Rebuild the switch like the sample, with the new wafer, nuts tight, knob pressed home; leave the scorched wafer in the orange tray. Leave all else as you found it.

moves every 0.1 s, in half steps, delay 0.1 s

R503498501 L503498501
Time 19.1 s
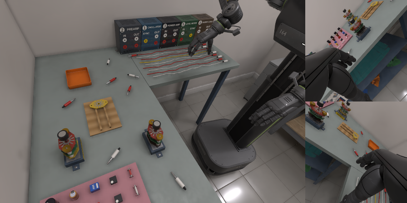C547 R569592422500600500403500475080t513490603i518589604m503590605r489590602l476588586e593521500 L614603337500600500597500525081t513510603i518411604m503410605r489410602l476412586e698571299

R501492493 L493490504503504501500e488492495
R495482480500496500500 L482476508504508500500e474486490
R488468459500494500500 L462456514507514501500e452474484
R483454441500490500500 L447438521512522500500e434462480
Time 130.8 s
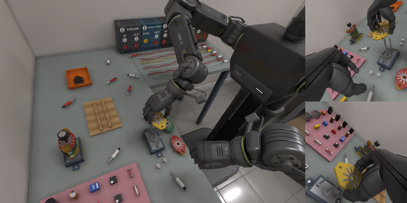C547 R517608333499600501409500459048t513510605i518571606m504571605r489568602l477567592e532542415 L545603299500597525600500499015t512480605i512441606m505463562r491467555l482467550e635583260

R502526503 L502526503
R502512503
hold
L502498503
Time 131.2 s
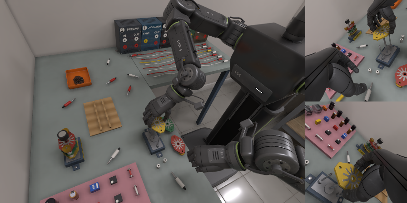C547 R517613333498600503409499459048t513510605i518571606m504571605r489568602l477567592e532545414 L545609299500597524600500499015t512480605i512441606m505463562r491467555l482467550e636584260

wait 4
R502498503 L500498504
R500498504
hold
hold
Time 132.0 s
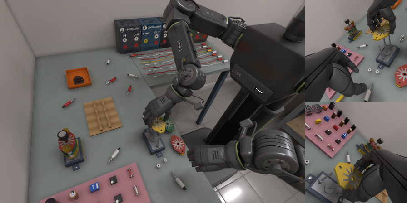C547 R517613333498600503409499459048t513510605i518571606m504571605r489568602l477567592e532545414 L545609299500597524600500499015t512480605i512441606m505463562r491467555l482467550e636584260

hold
R503506501499498498500
R503516501
R501526502
R501532502
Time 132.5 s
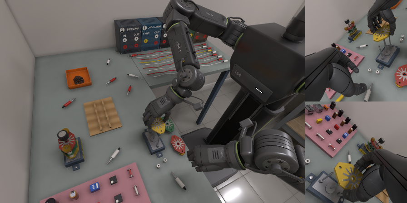C547 R517615333499600502409500458048t513510605i518571606m504571605r489568602l477567592e531546414 L545609299500597524600500499015t512480605i512441606m505463562r491467555l482467550e636584260

R501536502e497518490
R502538503e498518488
R502536503
R502538503t499512499
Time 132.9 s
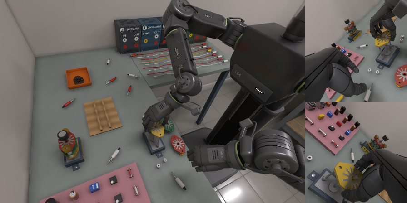C547 R517622333499600502409500458048t513510605i518571606m504571605r489568602l477567592e531549413 L545609299500597524600500499015t512480605i512441606m505463562r491467555l482467550e636584260

R502542503
R500544504497500499500
R500532504485500494500
R499516507474500490500
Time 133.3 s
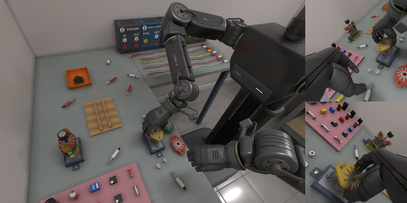C547 R517629333499600501409500458048t512511605i518571606m504571606r489567602l477567592e530553412 L545609299500597524600500499015t512480605i512441606m505463562r491467555l482467550e636584260

R499504510464500486500e487524558
R499500510462500485500e489524561
R499504507476500490500
R502512503494500497500
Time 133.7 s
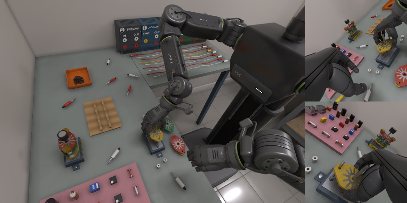C547 R517630333507598482409499458048t512511605i518571606m504571606r489568602l477567592e528557420 L545609299500597524600500499015t512480605i512441606m505463562r491467555l482467550e636584260

R503526501504500503500
R503540501
R501540502
R502534503
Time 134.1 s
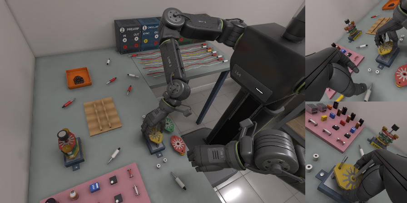C547 R517635333507598483409499458048t512511605i518571606m504571605r489568602l477567592e527560420 L545609299500597524600500499015t512480605i512441606m505463562r491467555l482467550e636585260

hold
R503512501
hold
hold
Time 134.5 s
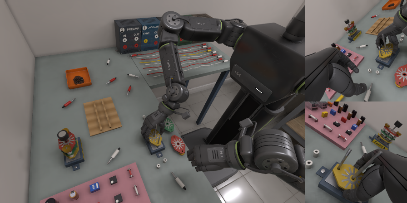C547 R517638334507598482409499458048t512511605i518571606m504571605r489568602l477567592e527563420 L545609299500597524600500499015t512480605i512441606m505463562r491467555l482467550e636585260

hold
R503498501t500509499i500495500m500497499
Rt500503500i500498500m500499500 L501496502
R503496501t500499500i500501500m500501500r500501500l500501500
Rt500499500i500501500m500501500r500502500l500502500 L503494501
R503494501t500498500i500502500m500502500r500503500l500503500 L503494501
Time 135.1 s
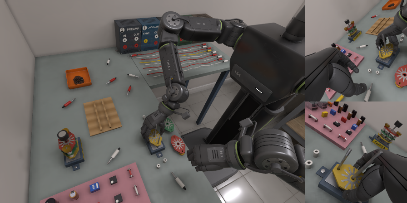C547 R517638334507598482409499458050t513509605i518572606m504572605r489568602l477567592e527563420 L545608300500597524600500499015t512480605i512441606m505463562r491467555l482467550e636584260

R503490501t500498500i500502500m500503500r500503500l500503500 L501496502
R502476499t500494500i500505500m500505500r500507500l500506500 L494504501
R502458499i500504500m500503500l501506500e503468501 L485514502
R501434502i500501500m500501500 L474522503502500499500
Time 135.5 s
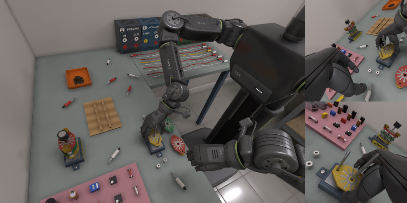C547 R517636334507598482409499458058t513505605i518576606m504576605r489574602l476573592e527563420 L544608299500597524600500499015t512480605i512441606m505463562r491467555l482467550e635584260

R501420506l500503499 L466524505503500501500
R496424514r501501500 L457528506503500501500
R492440523502496499500 L448532506503500501500
R488458536504488503500 L444536506504500500500
